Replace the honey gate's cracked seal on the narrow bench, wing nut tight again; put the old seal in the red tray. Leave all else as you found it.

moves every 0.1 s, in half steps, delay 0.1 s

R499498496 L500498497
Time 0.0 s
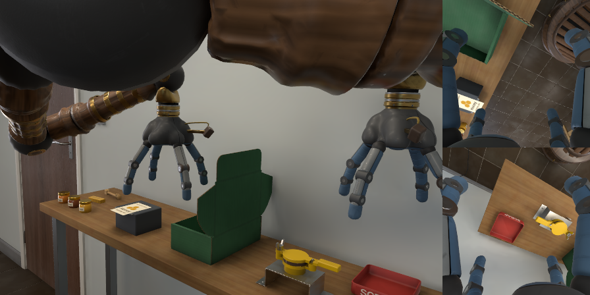C509 R582552416500600500447500585195t500390679i609500679m500609679r391500679e592492313 L465563482500600500553500415195t500610679i610500679m500390679r390500679e370534491

B500503500
B500511500
B500521500
R495498504 B500531500
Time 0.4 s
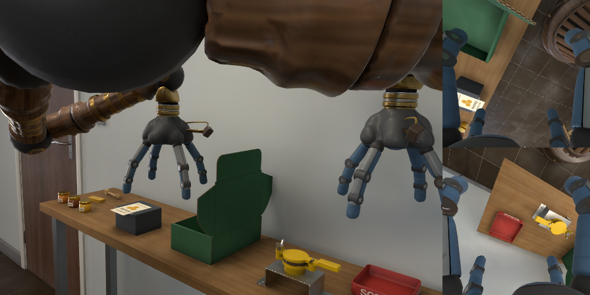C509 R580552419500600500447499585195t500390679i609500679m500609679r391500679e589492317 L463562485500600500553500415195t500610679i610500679m500390679r390500679e368534495

B500540501
B500547501
B500552501
B500554500
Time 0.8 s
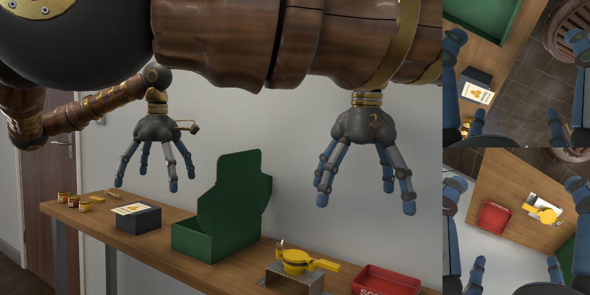C509 R569552438500600500447500585195t500390679i609500679m500609679r391500679e579492334 L452563503500600500553500415195t500610679i610500679m500390679r390500679e356534512

L497498497 B500555500
B500553501
B500549501
B500543501
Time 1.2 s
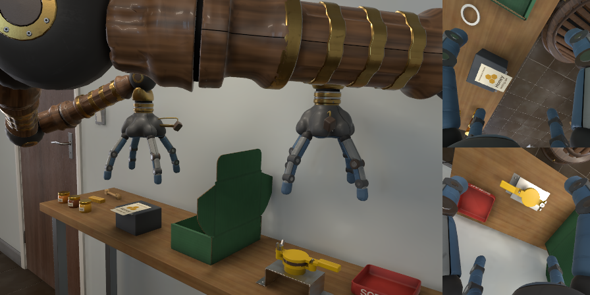C509 R556552459500600500446500584195t500390679i609500679m500609679r391500679e566492354 L438563523500600499553499415195t500610679i610500679m500390679r390500679e343534532

B500536500
B500528500
B500518500
B500507501
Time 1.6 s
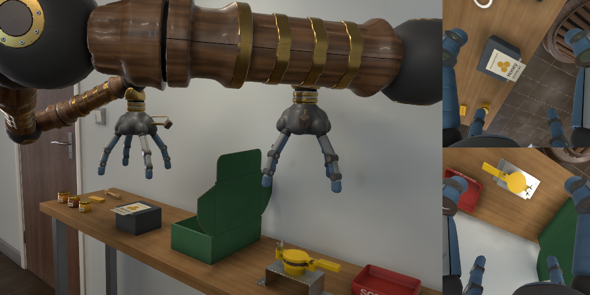C509 R549552469500600500446500584195t500390679i609500679m500609679r391500679e559492365 L431563534500600499553499415195t500610679i610500679m500390679r390500679e337534543

hold
hold
hold
hold
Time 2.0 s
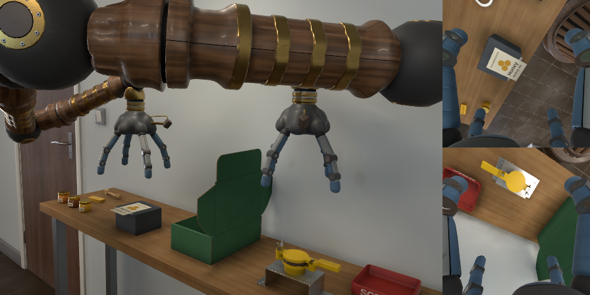C509 R550552468500600500446500584195t500390679i609500679m500609679r391500679e559492365 L432563533500600500553500415195t500610679i610500679m500390679r390500679e336534543

hold
hold
hold
hold
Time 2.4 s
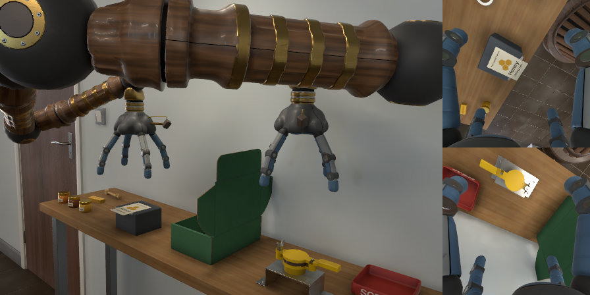C509 R549552470500600500446500584195t500390679i609500679m500609679r391500679e559492366 L431563534500600500554500416195t500610679i610500679m500390679r390500679e336534543

R498504494500512500500t500502500i498500500m500498500r502500500 L495488510499498496500
R495508494500522500500t500508500i493500500m500492500r507500500 L490480525498496491500
R492508494502526499500t500512500i488500500m500488500r512500500 L483476533499494490500
R494508492502526499500t500511500i489500500m500489500r511500500 L482476534499494490500
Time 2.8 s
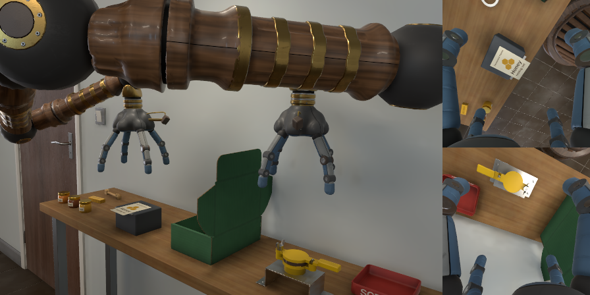C509 R548554469500600500459500591184t500398679i602500679m500602679r398500679e559493365 L430560539505600499556496417195t500610679i610500679m500390679r390500679e332534540

R495510491500526500500t500508500i489500500m500489500r511500500 L482476531498494488500
R495510491500526500500t500505500i489500500m500489500r511500500 L484478527499496490500
R496510493500526500500t500505500i489500500m500489500r511500500e500502500 L489486515500498494500
R496510493501526502500t500506500i489500500m500489500r511500500
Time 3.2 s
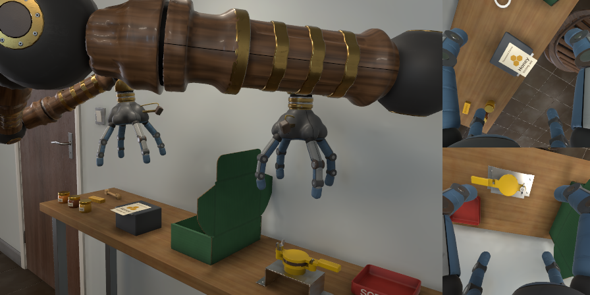C509 R547556468501600500478500598161t500407679i588500679m500588679r412500679e559495364 L426555545512599498558491419195t500610679i610500679m500390679r390500679e326534537

R495510494501526502500t500507500i489500500m500489500r511500500
R495510494500526500500t500508500i489500500m500489500r511500500
R495510491500524500500t500508500i489500500m500489500r511500500
R494510492500524500500t500509500i489500500m500489500r511500500
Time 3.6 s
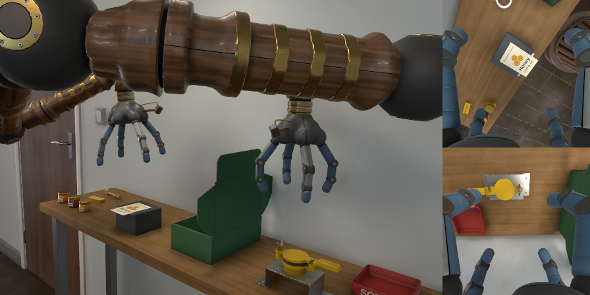C509 R546559467500600500498500600139t500417679i576500679m500575679r424500679e559497363 L427556545512599498558491419195t500610679i610500679m500390679r390500679e326534537

R495510494500526500500t500509500i489500500m500489500r511500500
R495510494500526500500t500509500i488500500m500488500r512500500
R496510493500526500500t500509500i488500500m500488500r512500500e500502500
R496508493500526500500t500510500i488500500m500488500r512500500
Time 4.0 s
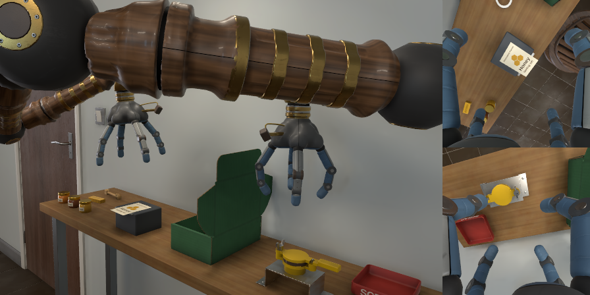C509 R545561466500600500519500598115t500428679i562500679m500562679r438500679e559499363 L426556545512599498558491419195t500610679i610500679m500390679r390500679e326534537

R496508493500526500500t500511500i494500500m500494500r506500500
R496510493500526500500t500512500i494500500m500494500r506500500
R496510493500526500500t500512500
R496510493500526500500t500504499i491500498m500491498r509500498
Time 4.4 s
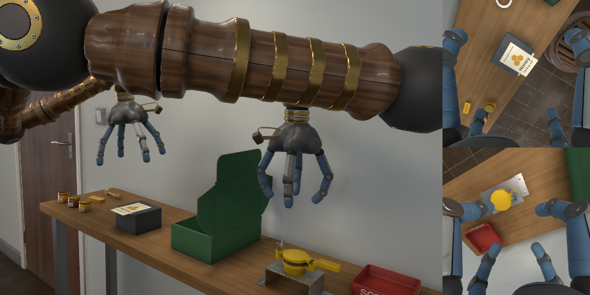C509 R545564465500600500539500592093t500442679i554500679m500554679r446500679e559501362 L426556545512599498558491419195t500610679i610500679m500390679r390500679e326534537

R495510494500526500500t500516495i474500491m500474491r526500491
R495510494500524500500t500502499i498500499m500499499r502500499
R495512494502524499500t500501501i507500502m500507502r493500502
R496510493502526499500e499506496
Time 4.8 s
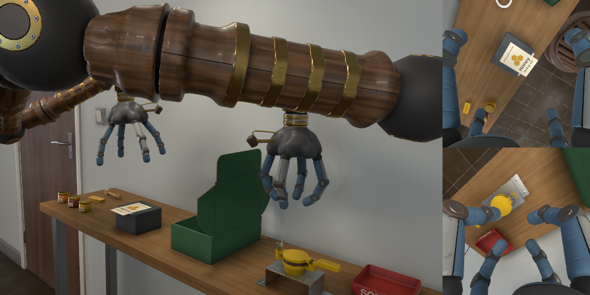C509 R544566464500600500556500583077t500448678i545500677m500545677r455500677e559504361 L426556545512599498558491419195t500610679i610500679m500390679r390500679e326534537

R496510493501526502500t500499501e499504498
R495510494500526500500
R495510494500526500500
R496510495500526500500
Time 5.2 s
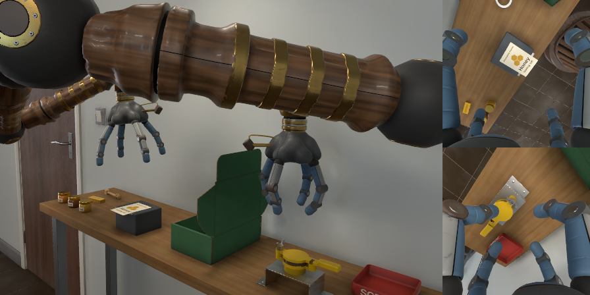C509 R543569464500600500572500569085t500447679i553500679m500552679r447500679e558505360 L426556545512599498558491419195t500610679i610500679m500390679r390500679e326534537

R498510494500526500500
R496510493500526500500
R496510493500526500500
R496510495500526500500
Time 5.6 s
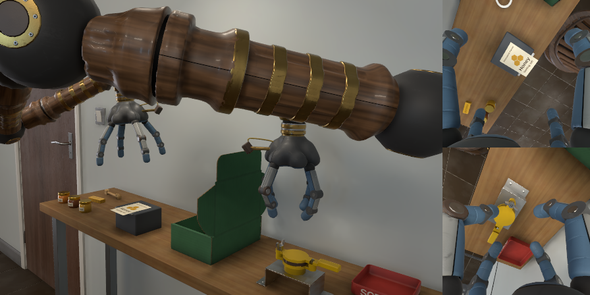C509 R542572463500600500585500553085t500447679i553500679m500552679r447500679e558508360 L426556545512599498558491419195t500610679i610500679m500390679r390500679e326534537

R496510495502526499500e499508498
R496510495502524499500e499508498
R496510493500524500500e499510498
R496510493501526502500e497512500
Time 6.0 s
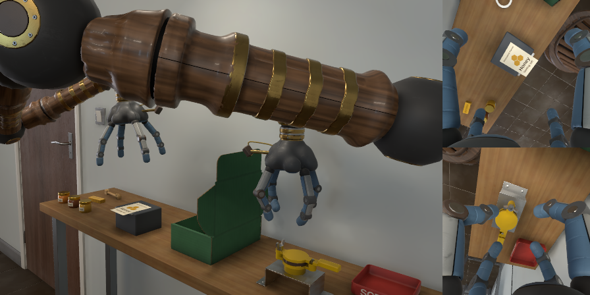C509 R542574462500600500594500535085t500447679i553500679m500552679r447500679e558510359 L426556545512599498558491419195t500610679i610500679m500390679r390500679e326534537

R498510494500526500500
R498512494500526500500
R495512494500526500500
R495510494500524500500
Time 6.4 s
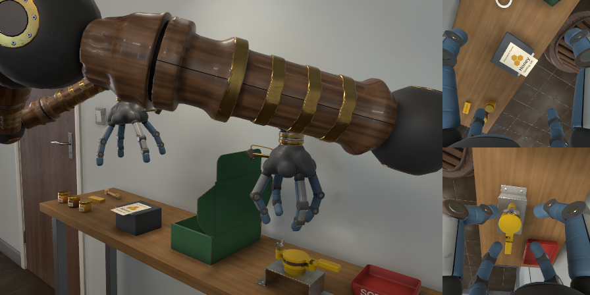C509 R541577462500600500599500515085t500447679i553500679m500552679r447500679e557514358 L426556545512599498558491419195t500610679i610500679m500390679r390500679e326534537

R497504497500514500500
R500500497
hold
hold
hold
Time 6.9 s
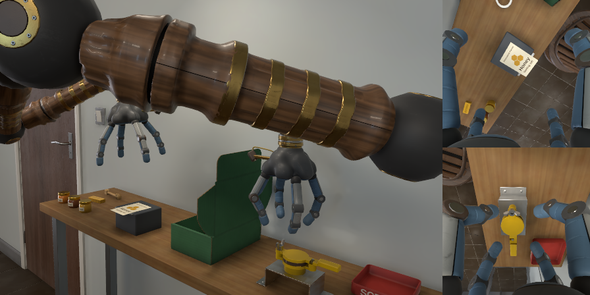C509 R541578461500600500600500509085t500447679i553500679m500552679r447500679e557515358 L426556545512599498558491419195t500610679i610500679m500390679r390500679e326534537

hold
R497498497 L499498496
R498498494 L498496494
R499498496
hold
L500498497
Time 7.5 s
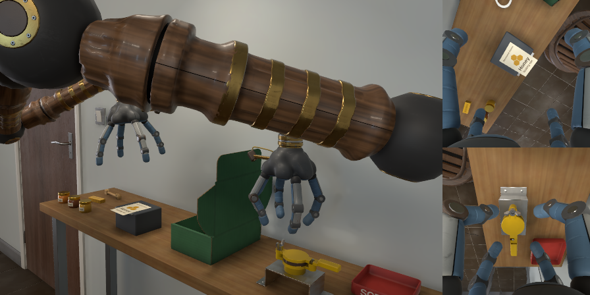C509 R541578461500600500600500509085t500447679i553500679m500552679r447500679e557515358 L426555545512599498558491419195t500610679i610500679m500390679r390500679e326534537

hold
R497502497t500505500i494500500m500494500r506500500
R496506495502502499500t500511500i489500500m500489500r511500500
R496510495t500512500i488500500m500488500r512500500
R495512497t500512500i487500500m500487500r512500500
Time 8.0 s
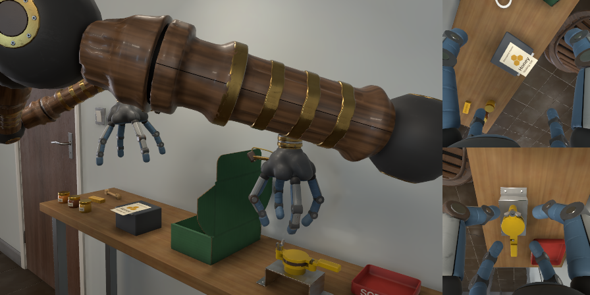C509 R540579461500600500600500508072t500454679i546500679m500546679r454500679e556516358 L426555545512599498558491419195t500610679i610500679m500390679r390500679e326534537

R495512497t500512500i487500500m500487500r513500500
R495512497t500512500i487500500m500487500r513500500
R495510497t500512500i487500500m500487500r513500500e500502503
R495510497501502502500t500502499i495500498m500495498r505500498e500502503
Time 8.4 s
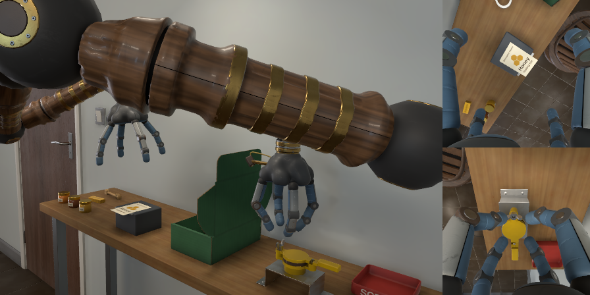C509 R539582461500600500600500508042t500469679i531500679m500531679r468500679e556517358 L426555545512599498558491419195t500610679i610500679m500390679r390500679e326534537

R497510497t500507497i488500495m500488495r512500495
R497512497500500500500t500503500i497500500m500497500r504500500
R497512497t500506499i493500498m500493498r507500498
R497512497t500508497i489500495m500488495r511500495
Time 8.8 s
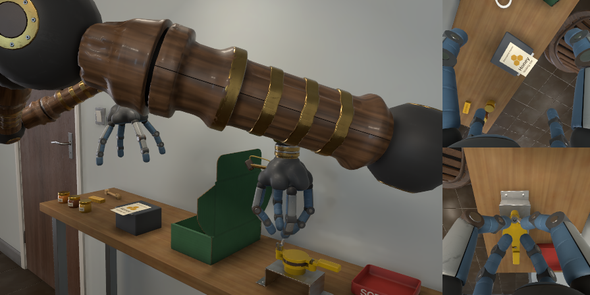C509 R539585461500600500600500508027t500476678i522500677m500522677r478500677e556518358 L426555545512599498558491419195t500610679i610500679m500390679r390500679e326534537

R497512497t500498501i502500501m500502501r498500501
R497512497t500502499i497500499m500497499r503500499
R497512497t500496503i508500504m500508504r493500504
R497512497t500502499i497500499m500497499r503500499
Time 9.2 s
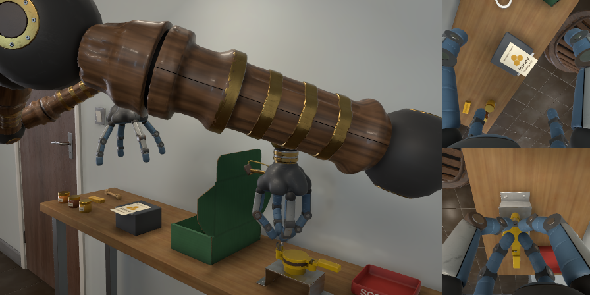C509 R538588461500600500600500508021t500478677i519500676m500518676r481500676e555520358 L426555545512599498558491419195t500610679i610500679m500390679r390500679e326534537

R497512497t500498502i505500503m500505503r495500503
R499512496i503500502m500504502
R499512496
R499512498
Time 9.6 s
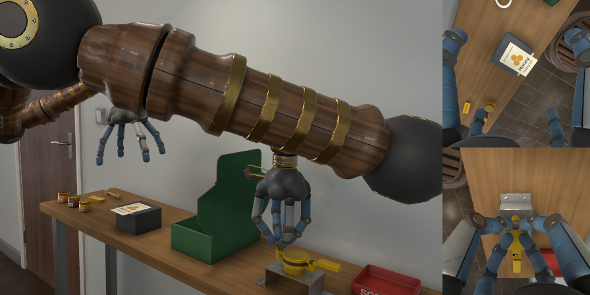C509 R538591461500600500600500508026t500477679i522500679m500522679r477500679e555522357 L426555545512599498558491419195t500610679i610500679m500390679r390500679e326534537

R499510498
hold
hold
Rt500503500i497500500m500497500r503500500
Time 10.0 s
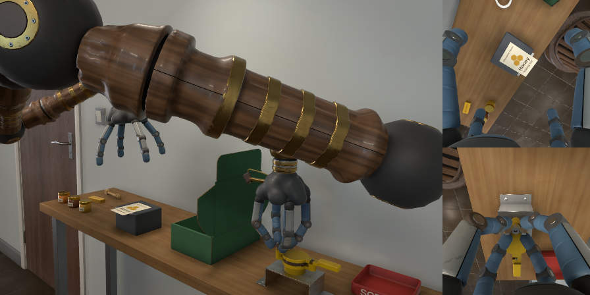C509 R538593461500600500600500508027t500477679i523500679m500524679r476500679e554523357 L426555545512599498558491419195t500610679i610500679m500390679r390500679e326534537

Rt500505500i495500500m500495500r505500500
Rt500505500i495500500m500495500r506500500
Rt500505500i495500500m500494500r506500500
Rt500505500i495500500m500494500r506500500
Rt500505500i495500500m500494500r506500500
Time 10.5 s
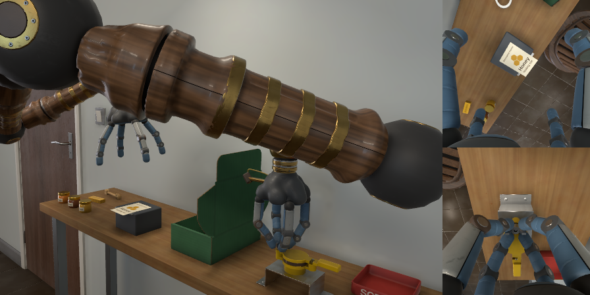C509 R538593461500600500600500508016t500483679i518500679m500518679r482500680e554523357 L426555545512599498558491419195t500610679i610500679m500390679r390500679e326534537

Rt500500499i494500500m500494500r501500499
Rt500503499i498500499m500497499r504500498
Rt500508495i490500494m500489493r512500493
Rt500514493i484500489m500483489r520500489
hold
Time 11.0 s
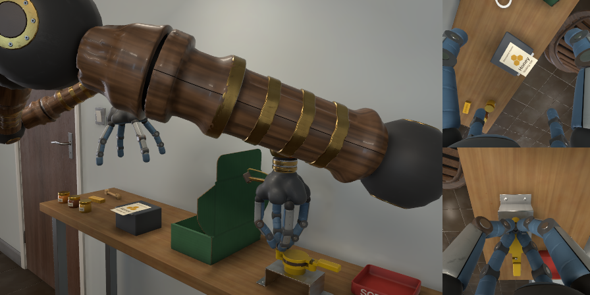C509 R538592461500600500600500508009t500485679i513500678m500514679r485501679e554523357 L426555545512599498558491419195t500610679i610500679m500390679r390500679e326534537

Rt500512494
Rt500512493i484500490m500482489r520499488
Rt500511494i487500492m500484490r518499490
Rt500512493i485500491m500482489r520499488
R500500497500498500500t500515491i482500489m500479486r523499486
R500500497500480500500i481500488m500478486r524499485e504486505
R500500497500458500500
R500500497502434499500t500513493i484501491m500481489r521499488
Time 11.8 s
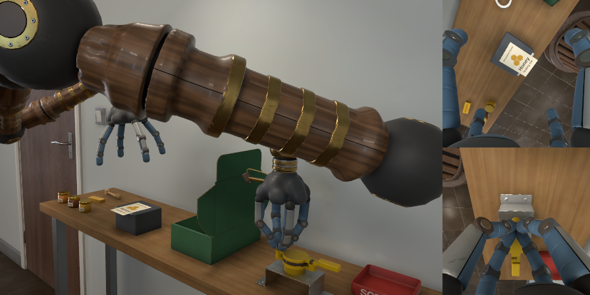C509 R538592461500600500598500518008t500486678i512499677m499513678r486500679e555520358 L426555545512599498558491419195t500610679i610500679m500390679r390500679e326534537

R500504497502416499500t500508496i490501495m501488493r512500494e507476505
R500506497500408500500i489501494m501487492r513500493
R500506497500406500500t500509495i488501493m501485491r514500492e507474505
R499506496500404500500t500511493i487501491m501484490r515500490
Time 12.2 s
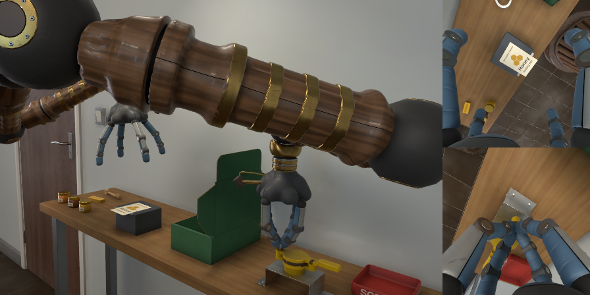C509 R538592461500600500568500573005t500488678i510499677m499512678r490500677e557514358 L426555545512599498558491419195t500610679i610500679m500390679r390500679e326534537

R499506496500404500500i486502491m501483490r516500490
R500506497500406500500t500512493i484501490m500482489r517500489e504480507
R500506497500406500500t500513492i483501489m501481487r518499488
R502506496500406500500e504478507
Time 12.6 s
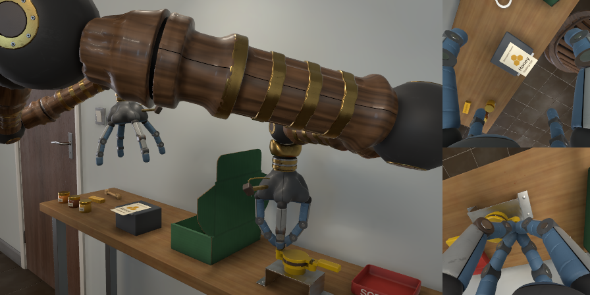C509 R538592461500600500502500600004t500488678i510499676m499512678r489501677e558509359 L426555545512599498558491419195t500610679i610500679m500390679r390500679e326534537

R502506496500406500500
R502506496500406500500e502482506
R502506496500406500500
R503506497500406500500e502482506
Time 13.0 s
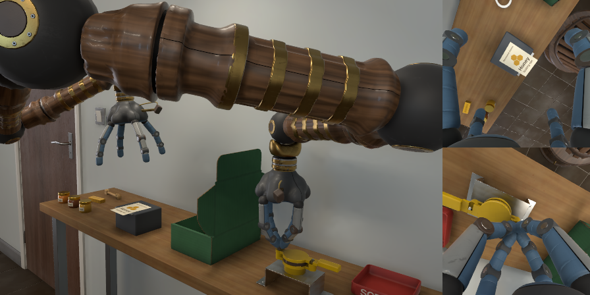C509 R538592461500600500436500577004t500488678i510499676m499511677r489501677e559504360 L426555545512599498558491419195t500610679i610500679m500390679r390500679e326534537

R503506497500406500500
R502506499500412500500e502484506
R502506499500430500500
R502506499500454500500
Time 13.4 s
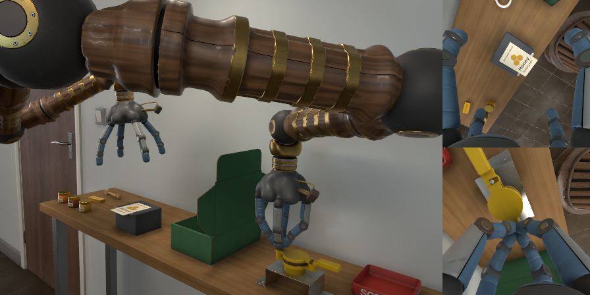C509 R538592461500600500402500520004t500488677i510499676m499512677r489501677e559500361 L426555545512599498558491419195t500610679i610500679m500390679r390500679e326534537

R502506499502478499500
hold
hold
Rt500508495i489501493m500488493r512499493
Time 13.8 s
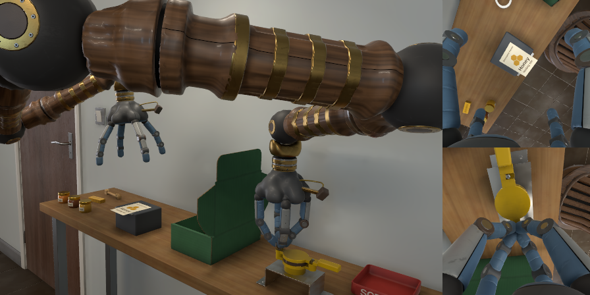C509 R538592461500600500400500505005t500488678i510499676m499512677r489501677e559500360 L426555545512599498558491419195t500610679i610500679m500390679r390500679e326534537

Rt500501499i498500499m500498499r502500499
Rt500499500i501500500m500501500r499500500
Rt500498500i502500500m500501500r498500500
Rt500498500i503500500m500502500r497500500
Rt500498499i503500500m500502499r497499500
Rt500497499i504499500m500502499r496499500
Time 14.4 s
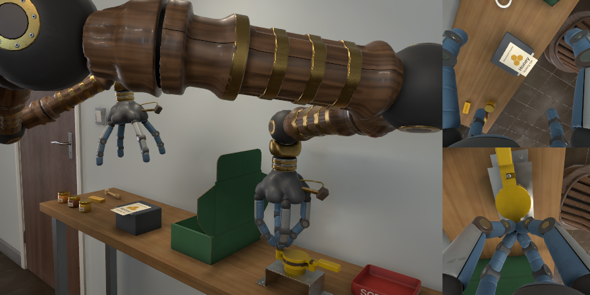C509 R538592461500600500400500505010t500485678i512500676m500515678r487502677e559500361 L426555545512599498558491419195t500610679i610500679m500390679r390500679e326534537

Ri505499501
R500494494t500494501i509499503m500505501r494499501
R502470493t500491501i516500504m500511501r490499501
R511454488500514500500t500494501i511501503m500508501r492499501e502476490
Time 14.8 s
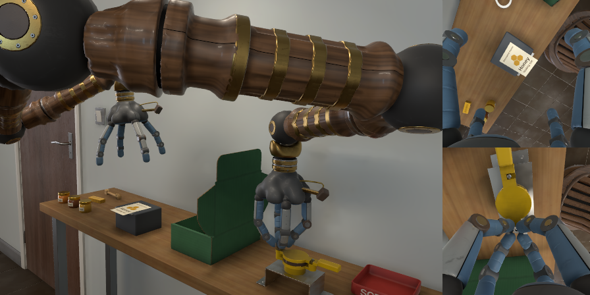C509 R538591461500600500400500505018t500480678i518499677m500518677r482501677e559499360 L426555545512599498558491419195t500610679i610500679m500390679r390500679e326534537

R529460473500550500500t500491501i511501501m500511501r489500501e504478471
R545478457501580502500t500491501i509501501m500510501r489500501e502496453
R554492449501596502500e500510448
R558496451500602500500t500495500e498510449
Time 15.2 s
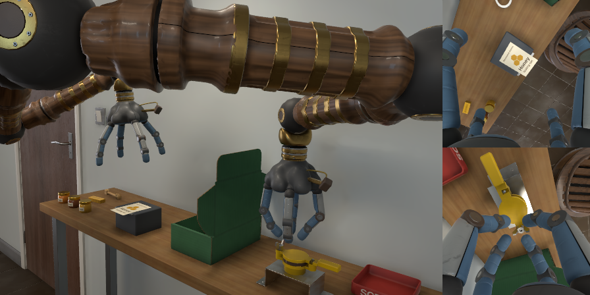C509 R546584454500600501412500547041t500469679i531500679m500530678r470500678e560496350 L426555545512599498558491419195t500610679i610500679m500390679r390500679e326534537

R555500450498604501500t500498500e498508454
R553504452498600501500e496512456
R549512456500588500500e495518460
R538524465500566500500e495520473
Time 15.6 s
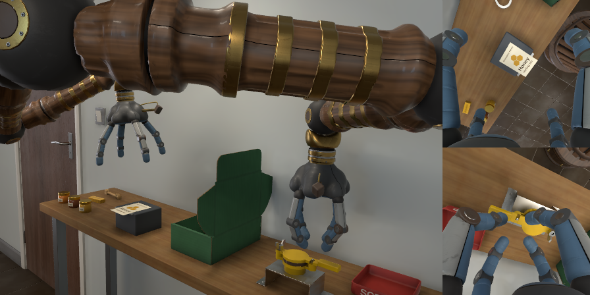C509 R558584444500600500471499596047t500466679i534500679m500533679r466500679e559499339 L426555545512599498558491419195t500610679i610500679m500390679r390500679e326534537

R520538480500534500500
R506546492
R500544497
R499534498
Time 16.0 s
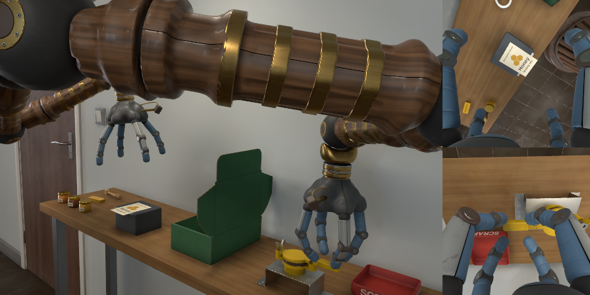C509 R563593441499600501493499600047t500466679i534500679m500533679r466500679e558505337 L426555545512599498558491419195t500610679i610500679m500390679r390500679e326534537

R499516496
hold
hold
hold
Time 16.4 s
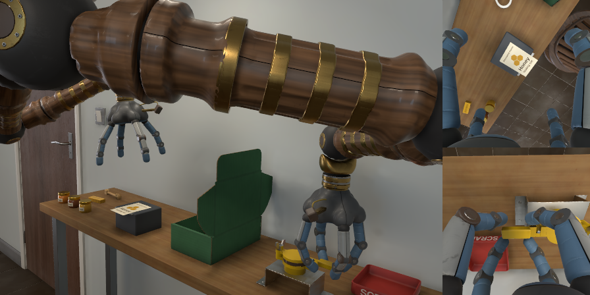C509 R562597440500600501493499600047t500466679i534500679m500533679r466500679e558506337 L426555545512599498558491419195t500610679i610500679m500390679r390500679e326534537

R509498511500488500500t500501500i498500499m500499500
R518498524500472500500t500505498i492500497m500494498r506500498
R524498543500454500500t500502500i498500500m500498500r502500500e506488550
R528498558502440499500t500504499i494500498m500494498r506500498e506488569
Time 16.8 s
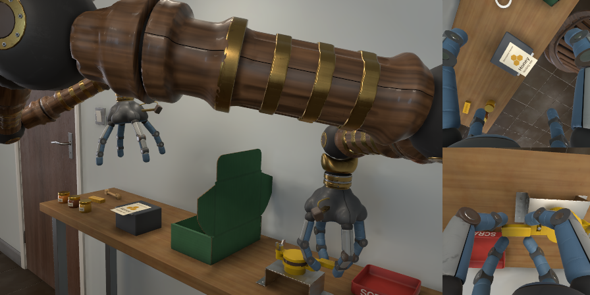C509 R565597444499600500478500597042t500469678i530500678m500531678r469500678e559505344 L426555545512599498558491419195t500610679i610500679m500390679r390500679e326534537

R524498571500430497500t500508497i488500495m500488495r512500495e503492584
R513498581502422499500t500499501i501500501m500501501r499500501e500496592
R502498585502420499500i505500502e494498589
R489498583502420499500i507501503m501508503r493499503e490500587
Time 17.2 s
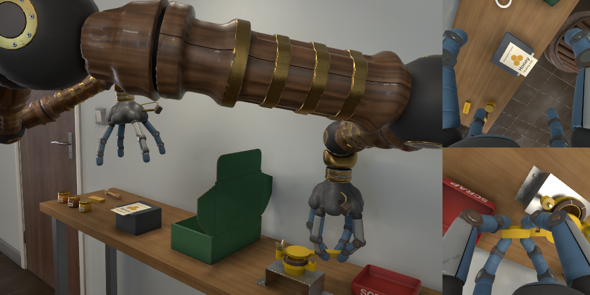C509 R570596462499600500429499571035t500472678i527499677m499526677r473501677e559504362 L426555545512599498558491419195t500610679i610500679m500390679r390500679e326534537

R475498579502420499500m501504501e488498584
R463498576502420499500i501500500r499500500e485498584
R451498568502420499500e483500572
R441498561503420497500m500499500e484500564
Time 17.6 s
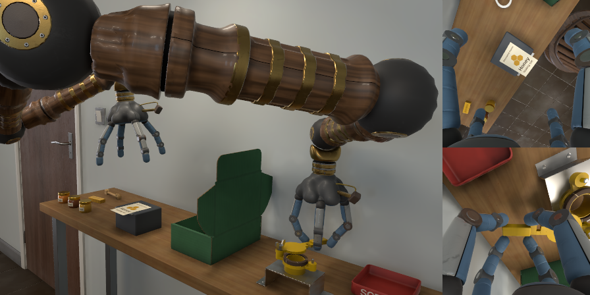C509 R563596480499600500401499516044t500468679i532500679m500532679r468500679e555503380 L426555545512599498558491419195t500610679i610500679m500390679r390500679e326534537

R431498551503420497500e484498555
R424498541502420499500e485500547
R426496527500426500500e487500537
R431498514501436502500e491502523
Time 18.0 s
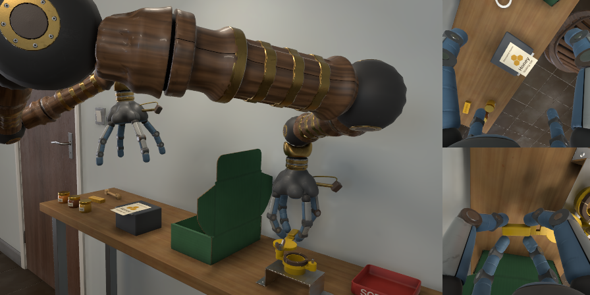C509 R548596491500600500410500456043t500468679i531500679m500531679r468500679e552502390 L426555545512599498558491419195t500610679i610500679m500390679r390500679e326534537

R446498507501450502500e493502516
R462498501500466500500e493504514
R480498498500484500500e497502505
R495498497501496502500e498502504
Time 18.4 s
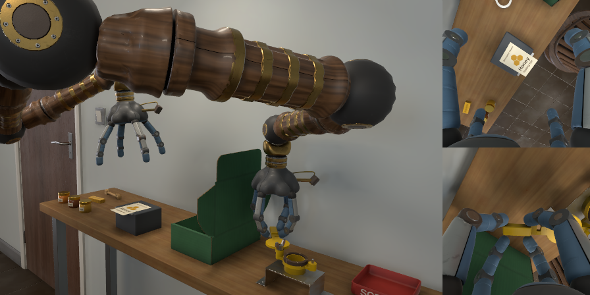C509 R537596493500600500431500428043t500468679i531500679m500531679r468500679e552502392 L426555545512599498558491419195t500610679i610500679m500390679r390500679e326534537

hold
hold
R499474496t500498500i503500500m500503500r497500500
R499446493500502500500t500492500i508500500m500509500r492500500
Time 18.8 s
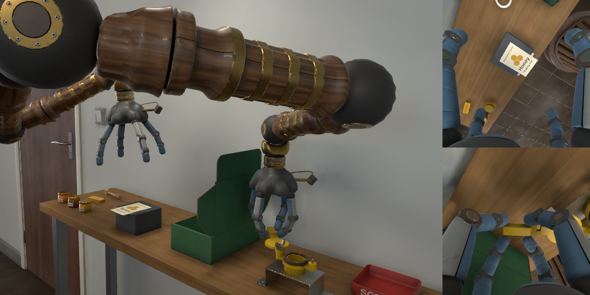C509 R537596493500600500431500428043t500468679i531500679m500531679r468500679e552501391 L426555545512599498558491419195t500610679i610500679m500390679r390500679e326534537

R503436479500510500500t500489499i511500500m500511500r489500500e510464484
R509444455500522500500m500509500
R519464423500542500500t500496500
R522488397498560501500e524494411
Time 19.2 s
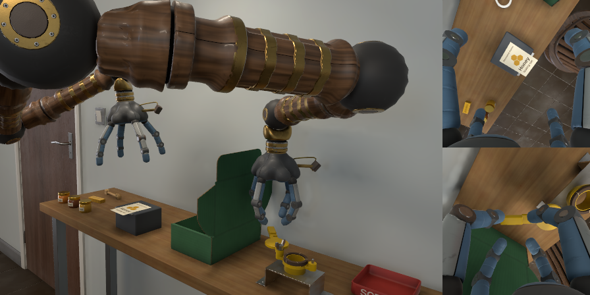C509 R538583486500600501422501437064t500458678i541500679m500541679r458500679e556494381 L426555545512599498558491419195t500610679i610500679m500390679r390500679e326534537

R526498386498568501500m500501500e522496397
R526500389500568500500e517500396
R522508402498560501500e508508411
R518514422498548501500e504506434
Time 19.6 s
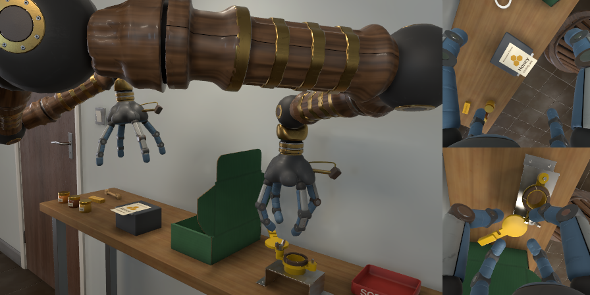C509 R544583462501600501401501483065t500458679i543500679m500542679r457500679e560494357 L427555545512599498558491419195t500610679i610500679m500390679r390500679e326534537

R509530453498526501500
R503540479498508501500
R500542494
R500546497
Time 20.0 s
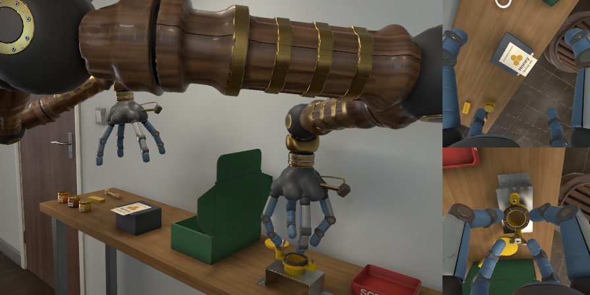C509 R546590454500600501400500500065t500458679i543500679m500543679r457500679e560498352 L426555545512599498558491419195t500610679i610500679m500390679r390500679e326534537

R499542496 L499498496
R499534496t500503500i498500500m500497500r502500500
R499518496t500505500i496500500m500495500r504500500e498506507
R499504498t500505500i496500500m500495500r504500500
